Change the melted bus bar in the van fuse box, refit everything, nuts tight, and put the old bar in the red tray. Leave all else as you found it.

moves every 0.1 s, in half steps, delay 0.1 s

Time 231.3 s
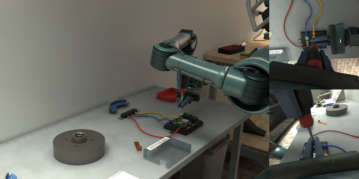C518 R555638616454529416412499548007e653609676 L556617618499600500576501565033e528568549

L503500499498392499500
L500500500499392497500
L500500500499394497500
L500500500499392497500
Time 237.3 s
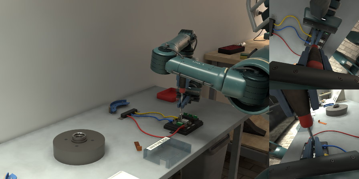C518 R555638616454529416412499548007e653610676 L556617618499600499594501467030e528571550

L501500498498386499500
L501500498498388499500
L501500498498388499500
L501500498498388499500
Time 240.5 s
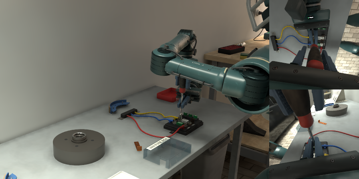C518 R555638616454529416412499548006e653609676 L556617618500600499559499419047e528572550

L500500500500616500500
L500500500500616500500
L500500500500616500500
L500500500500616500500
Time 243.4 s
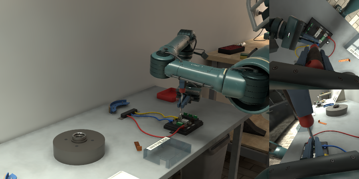C518 R555637616454529416412499548007e653609676 L556617618500600501485501401034e527574550

L501498498498388499500
L501498498498388499500
L503498499497388501500
L503498499498388499500
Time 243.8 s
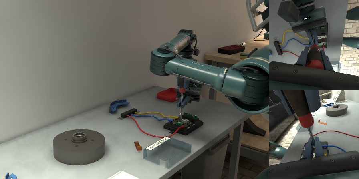C518 R555637616454529416412499548007e653609676 L556617618499600500565501424034e527572550

L501500498498388499500
L501500498500390500500
L503500499498388499500
L503498499498386499500
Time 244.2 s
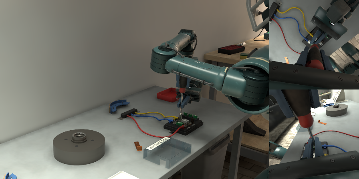C518 R555637616454529416412499548007e653609676 L556617618499600499600501498034e528570550

L503500499498386499500
L503500499500388500500
L502498501500388500500
L502498501499388497500
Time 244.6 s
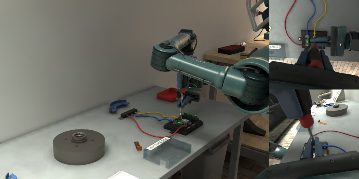C518 R555638616454529416412499548007e653609676 L556617618499600499567502574034e528568550

L500498500499388497500
L500498500500386500500
L500500500500386500500
L500500500500388500500
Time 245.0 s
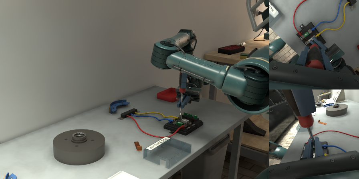C518 R555637616454529416412499548007e653609676 L556617618500600499488501599034e529566550

L500500500500396500513
L500500500500434500500
hold
hold
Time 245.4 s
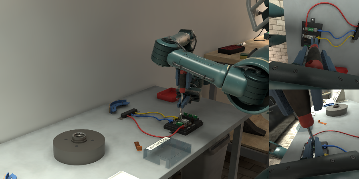C518 R555638616454529416412499548007e653609676 L556617619501600499427501568047e529564549

L500500500500508500500
L500500500500550500500
L500500500500594500500
L500500500500612500500
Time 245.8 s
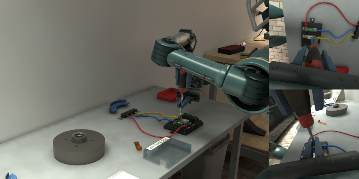C518 R555638616454529416412499548007e653609676 L556617618501600499437501578047e529564549

L500500500500616500500
L500500500500616500500
L500500500500618500500
L500500500500618500500
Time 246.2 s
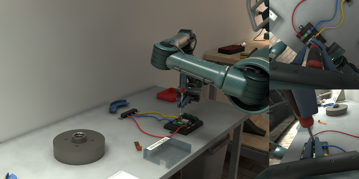C518 R555638616454529416412499548007e653609676 L556617619500600499518501598047e528567550

L500500500500616500500
L500500500500616500500
L500500500500616500500
L500500500501616498500
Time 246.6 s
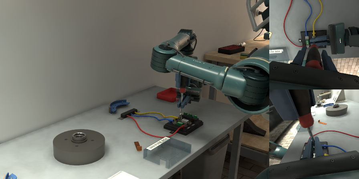C518 R555638616454529416412499548007e653609676 L556617618500600499588501548047e528570550

L500500500501616498500
L499500497500618500500
L501500498500616500500
L500500500500616500500
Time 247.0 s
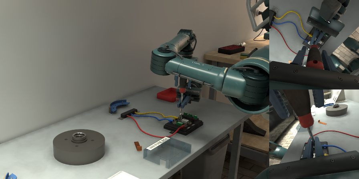C518 R555638616454529416412499548007e653609676 L556617618500600499593500462047e528572550

L499500502500616500500
L500500500500618500500
L500500500500616500500
L500500500500616500500
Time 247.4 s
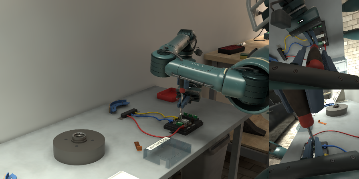C518 R555638616454529416412499548007e653609676 L556617618500600500529500404047e528574550

L500500500498616499500
L500500500498618499500
L500500500500616500500
L500500500500616500500
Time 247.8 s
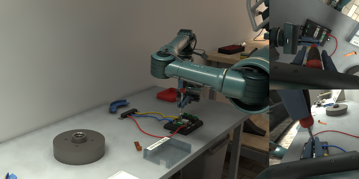C518 R555638616454529416412499548007e653609676 L556617618500600499444499417047e528576551

L500500500500616500500
L500500500500616500500
L501500498500608500460
L501500498500566500460
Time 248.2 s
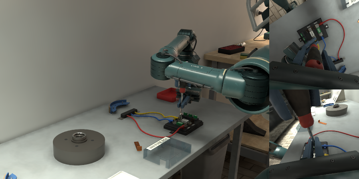C518 R555638616454529416412499548007e653609676 L556617618500600499400500491047e528577551

L500500500500524500460
L500500500500504500465
hold
hold
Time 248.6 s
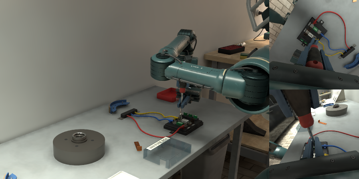C518 R555638616454529416412499548007e653609676 L556617618500600499402500521032e528577551

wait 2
L500500500500476500500
L500498500500448500500
L500498500500420500500
L500498500500400500500e501486498
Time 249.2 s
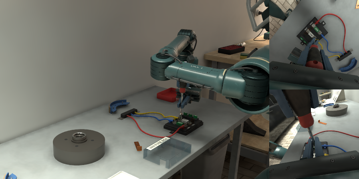C518 R555638616454529416412499548007e653609676 L556617618500600499400500502032e528577551

L500498500500390500500
L500498500500388500500
L500498500500388500500
L500498500500386500500
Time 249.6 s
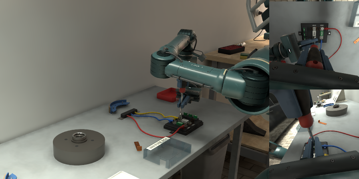C518 R555637616454529416412499548007e653610676 L556617618500600500428500430032e528575551

L500498500500388500500
L500498500500388500500
L500498500500388500500
L500498500500388500500
